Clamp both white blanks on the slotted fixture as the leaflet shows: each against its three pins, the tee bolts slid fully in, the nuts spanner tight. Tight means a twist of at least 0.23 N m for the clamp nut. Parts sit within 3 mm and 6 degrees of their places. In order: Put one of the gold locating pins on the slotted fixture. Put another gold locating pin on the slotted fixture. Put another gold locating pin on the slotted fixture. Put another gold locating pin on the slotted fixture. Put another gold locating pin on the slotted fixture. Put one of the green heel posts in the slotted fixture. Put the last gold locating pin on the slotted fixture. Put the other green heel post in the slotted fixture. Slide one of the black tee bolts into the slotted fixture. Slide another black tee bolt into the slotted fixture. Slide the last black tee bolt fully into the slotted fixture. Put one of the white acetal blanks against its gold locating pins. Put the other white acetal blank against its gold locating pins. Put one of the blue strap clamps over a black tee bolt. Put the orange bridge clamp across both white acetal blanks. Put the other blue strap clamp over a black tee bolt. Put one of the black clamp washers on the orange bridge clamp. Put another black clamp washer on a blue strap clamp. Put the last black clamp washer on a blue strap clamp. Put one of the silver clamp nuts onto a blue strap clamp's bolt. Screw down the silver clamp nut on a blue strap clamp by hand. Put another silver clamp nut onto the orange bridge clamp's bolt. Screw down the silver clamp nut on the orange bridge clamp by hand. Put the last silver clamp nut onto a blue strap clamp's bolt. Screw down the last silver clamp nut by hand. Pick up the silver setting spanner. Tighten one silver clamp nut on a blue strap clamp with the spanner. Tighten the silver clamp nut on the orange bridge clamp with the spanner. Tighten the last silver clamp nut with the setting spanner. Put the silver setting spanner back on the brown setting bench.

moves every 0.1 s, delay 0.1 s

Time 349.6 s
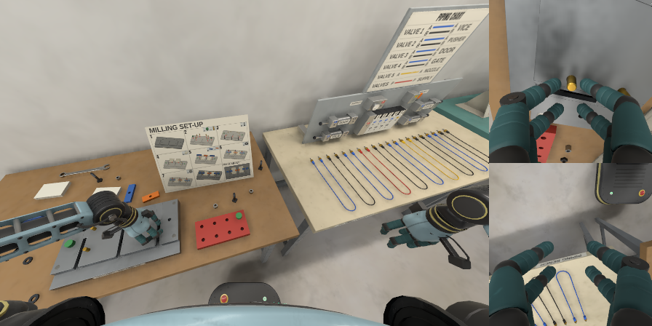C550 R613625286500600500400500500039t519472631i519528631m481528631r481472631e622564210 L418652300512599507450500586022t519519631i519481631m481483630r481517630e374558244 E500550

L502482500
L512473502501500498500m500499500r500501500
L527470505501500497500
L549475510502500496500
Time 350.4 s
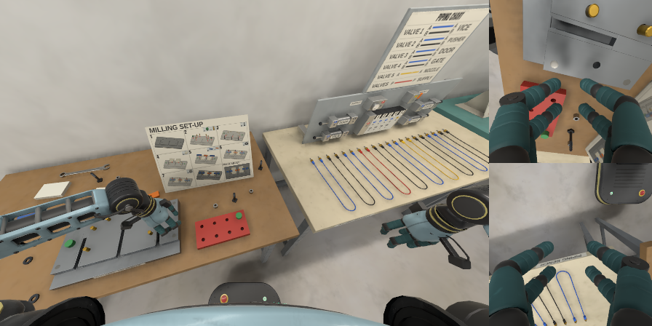C549 R613625286500600500400500500039t519472631i519528631m481528631r481472631e622564210 L440641306517598510450500586022t519519631i519481631m481481631r481519631e375563250 E500550

L595499519504500494500e544552556
L594499520504500494500e552548554
L594499518504500494500e558543551
L588501517504500494500e560536544
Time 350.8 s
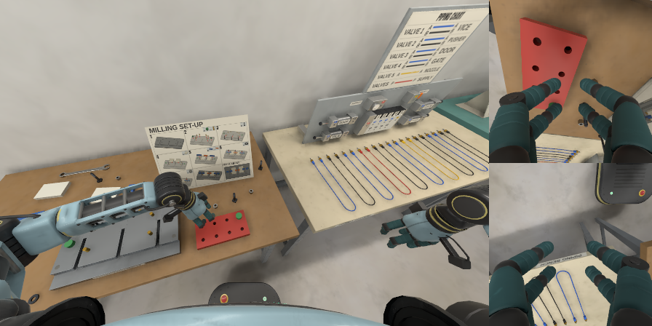C550 R613625286500600500400500500039t519472631i519528631m481528631r481472631e622564210 L469641312523597513450500587022t519519631i519481631m481481631r481519631e387580267 E500550

L580505516504500494500
L563512512504500495500
L546518509503500496500
L527519504
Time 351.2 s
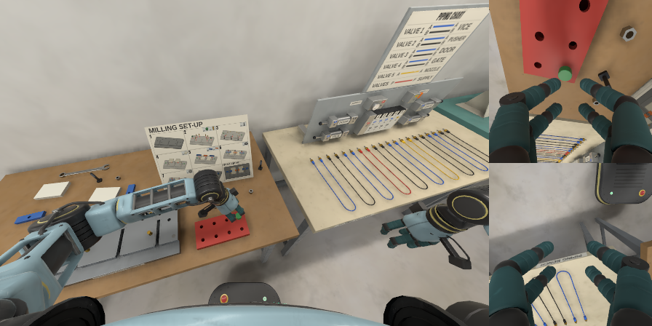C550 R613625286500600500400500500039t519472631i519528631m481528631r481472631e621564209 L492643317527595515450500586022t519519631i519481631m481481631r481519631e405590279 E500550

L512517502
L503511500
hold
hold
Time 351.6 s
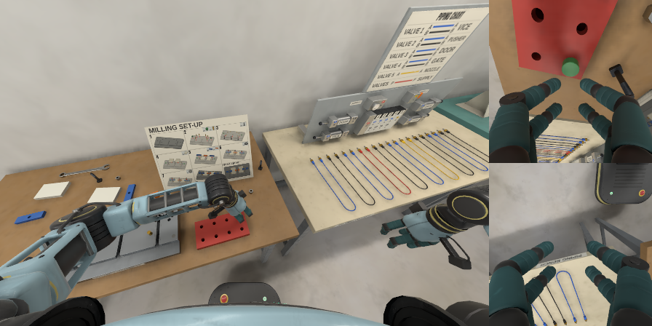C550 R613625286500600500400500500039t519472631i519528631m481528631r481472631e621564210 L499648318529594517450500587022t519519631i519481631m481481631r481519631e411593281 E500550

L499501499
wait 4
L498500499
hold
L498499498
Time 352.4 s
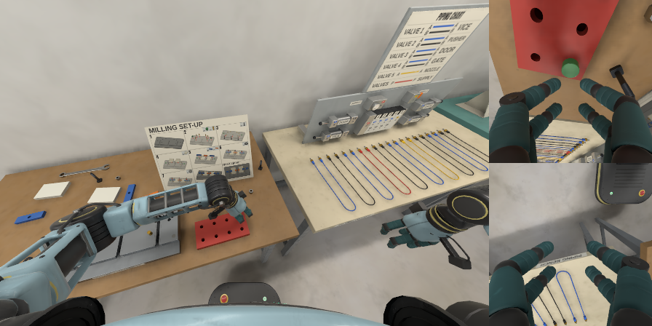C550 R613625286500600500400500500039t519472631i519528631m481528631r481472631e621564210 L499649318529594517450500587022t519519631i519481631m481481631r481519631e411594280 E500550

hold
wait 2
L499507499t500507500i500494500m500493500r500507500
L498514499t500508500i500493500m500492500r500508500
L498519499
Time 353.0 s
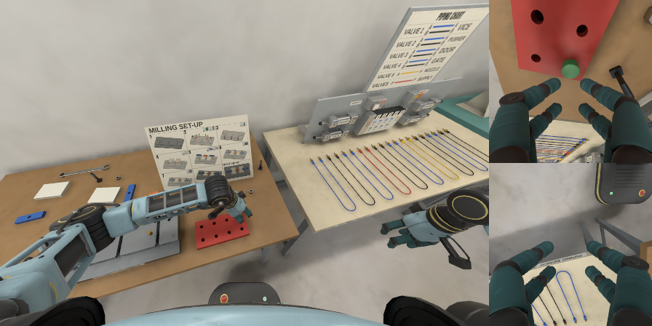C550 R613625286500600500400500500039t519472631i519528631m481528631r481472631e621564210 L498649318529594517450500587024t519520631i519480631m481480631r481520631e411594280 E500550

L498519499m500497500
L499513499
L499507499
hold
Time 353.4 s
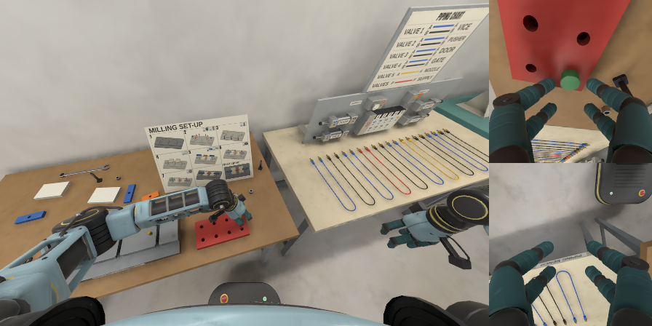C550 R613625286500600500400500500039t519472631i519528631m481528631r481472631e621564210 L498654318529594517450500587037t519527631i519474631m481474631r481526631e412595279 E500550

hold
hold
L499500499t500495500i500506500m500506500r500495500
Lt500498500i500502500m500502500r500498500
Lt500496499i500507498m500507498r500493498
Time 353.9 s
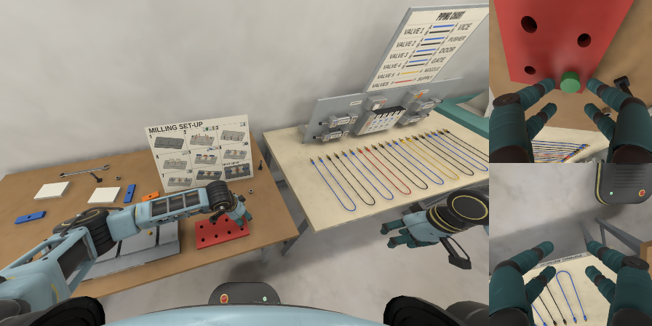C550 R613625286500600500400500500039t519472631i519528631m481528631r481472631e621564210 L498655318529594517450500587035t519526631i519475631m481475631r481526631e412596279 E500550

Lt500496500i500505500m500505500r500496500
hold
Lt500497501i500503501m500503501r500497501
Lt500496500i500504500m500503500r500496500
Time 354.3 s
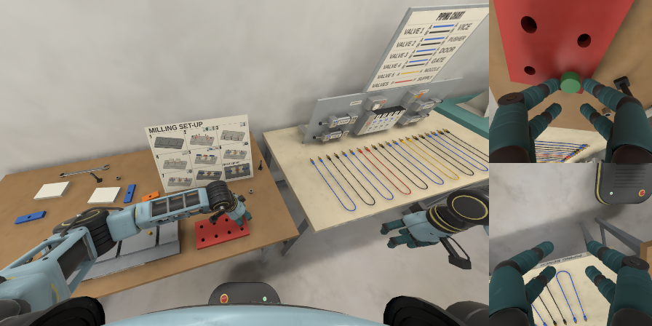C550 R613625286500600500400500500039t519472631i519528631m481528631r481472631e621564210 L498655318529594517450500587024t519521631i519480631m481481631r481521630e412596279 E500550

Lt500496500i500501500r500496500
Lt500497499i500505498m500504499r500497499
Lt500495498i500510496m500508497r500493497
L499499499t500493497i500514495m500511496r500490496
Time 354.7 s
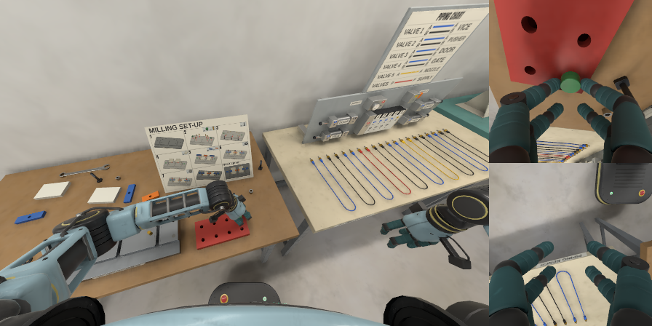C550 R613625286500600500400500500039t519472631i519528631m481528631r481472631e621564210 L498655318529594517450500587022t519519631i519481631m481484631r481517631e412596279 E500550

L499495499
L499490499t500494498i500510497m500503499r500498499
L499484499t500497500i500506499m500496502r500504502
L498479499t500497499
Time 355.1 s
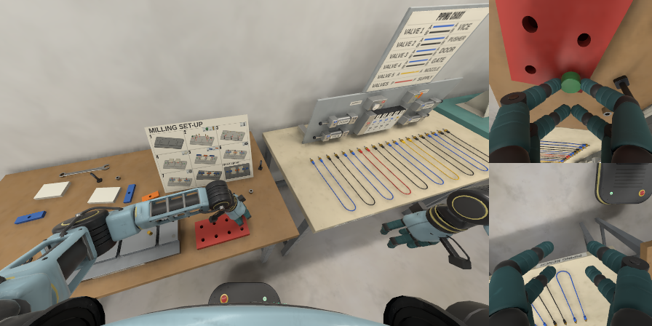C550 R613625286500600500400500500039t519472631i519528631m481528631r481472631e621564210 L498654318529594517450500587020t519518630i519482631m481493627r481509627e412595279 E500550

L488474499
L476472498t500495498i500508497m500499500r500501500
L458477496t500494498i500510497m500502499r500498499
L443483495i500511496m500504498r500497498e453475479
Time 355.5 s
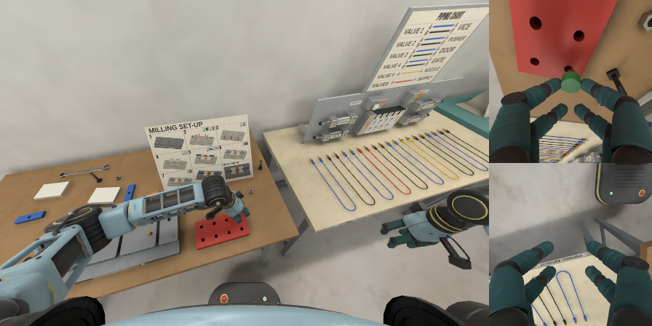C550 R613625286500600500400500500039t519472631i519528631m481528631r481472631e621564209 L496647318529594517450500586021t519519631i519482631m481489629r481513629e408593279 E500550

L432491494t500493498i500512496m500505498r500496499
L426495494t500492497i500513495m500505498r500495498
L423498494i500514495r500496499
L422499493
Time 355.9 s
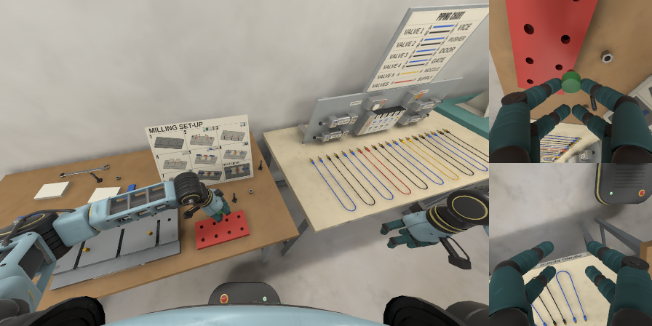C550 R613625286500600500400500500039t519472631i519528631m481528631r481472631e622564210 L477643316530594518450500586020t519518630i519482631m481493627r481509628e393585271 E500550

L422500494t500492498
L424500494500500500500
L428500494
L434500495
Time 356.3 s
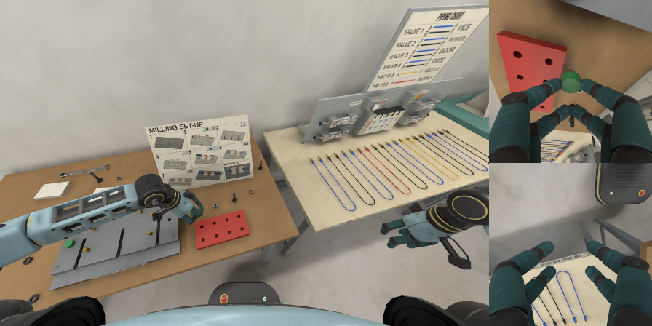C550 R613625286500600500400500500039t519472631i519528631m481528631r481472631e622564210 L457643315530594517450500586020t519518630i519483631m481494627r481508627e380573258 E500550

L443500495
L453501496
L469505497
L483510498
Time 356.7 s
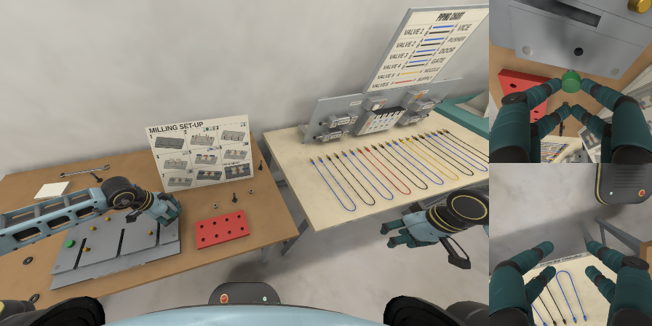C550 R613625286500600500400500500039t519472631i519528631m481528631r481472631e622564210 L437643314530594517450500586019t519518631i519483631m481494627r481508627e375562248 E500550

L493510498
hold
hold
hold
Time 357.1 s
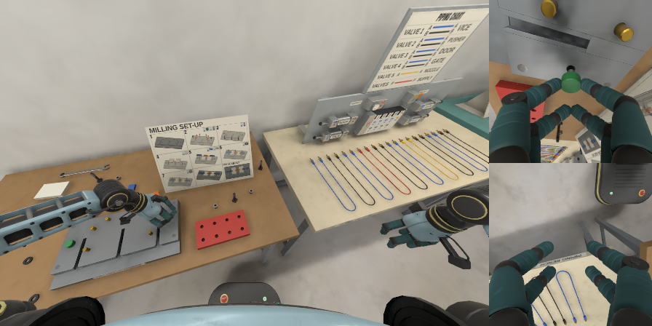C550 R613625286500600500400500500039t519472631i519528631m481528631r481472631e622564210 L431646313530594517450500586019t519518631i519483631m481494627r481508627e375562247 E500550

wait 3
L501500500
hold
L501499500
hold
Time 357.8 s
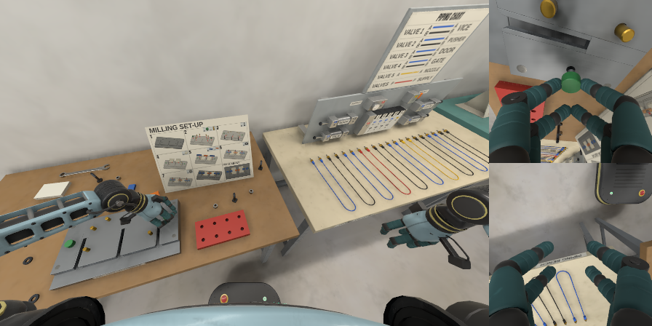C550 R613625286500600500400500500039t519472631i519528631m481528631r481472631e622564210 L431647313530594517450500586019t519518631i519483631m481494627r481508627e375562247 E500550

hold
hold
L500502498
L500504498
hold
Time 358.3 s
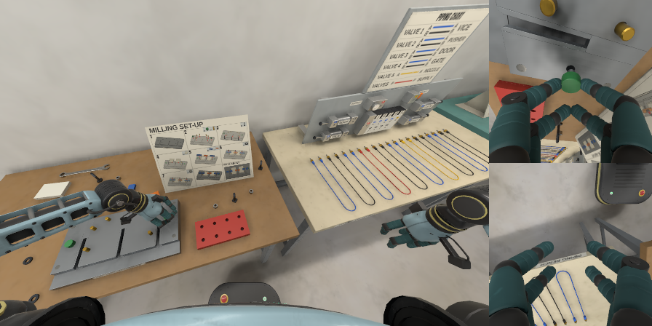C550 R613625286500600500400500500039t519472631i519528631m481528631r481472631e622564210 L431647313530594517450500586019t519518631i519483631m481494627r481508627e375562247 E500550

L500502498
hold
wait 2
L499500499
L499501499
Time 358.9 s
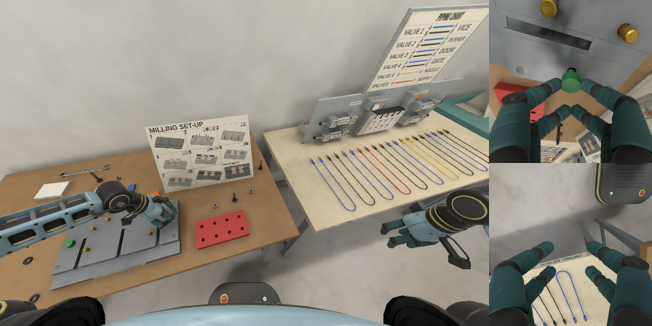C550 R613625286500600500400500500039t519472631i519528631m481528631r481472631e622564210 L431648313530594517450500586019t519518631i519483631m481494627r481508627e375562248 E500550

L499503499
L500504499
L500506499
L500508499
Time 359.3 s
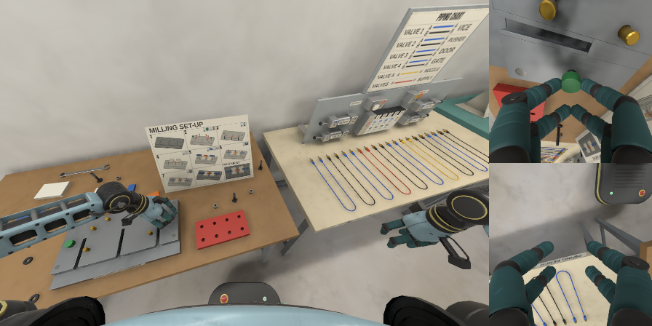C550 R613625286500600500400500500039t519472631i519528631m481528631r481472631e622564210 L431648313530594517450500586019t519518631i519483631m481494627r481508627e375563248 E500550

L499508499
L499507499
hold
hold
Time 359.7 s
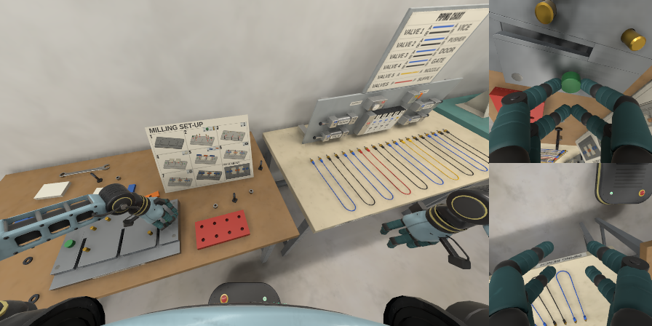C550 R613625286500600500400500500039t519472631i519528631m481528631r481472631e622564210 L431651313530594517450500586019t519518631i519483631m481494627r481508627e375564248 E500550

L500500499
hold
hold
Lt500496499i500507498m500501500r500499500
Lt500499500i500499500m500501500r500501500
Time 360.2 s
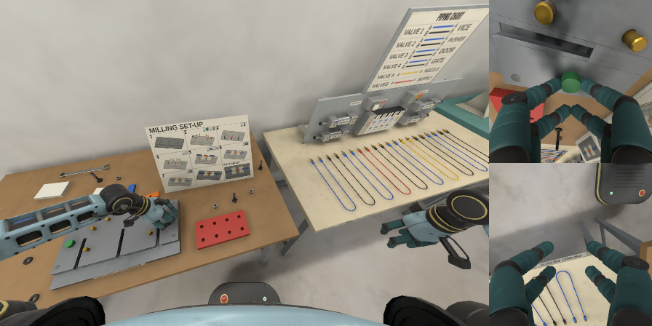C550 R613625286500600500400500500039t519472631i519528631m481528631r481472631e622564210 L431651313530594517450500586020t519518631i519483631m481494627r481508627e375564248 E500550

Lt500502500i500498500m500498500r500502500
Lt500504500i500496500m500496500r500504500
Lt500506500i500494500m500488502r500510502
Lt500505500i500493500m500487503r500511503
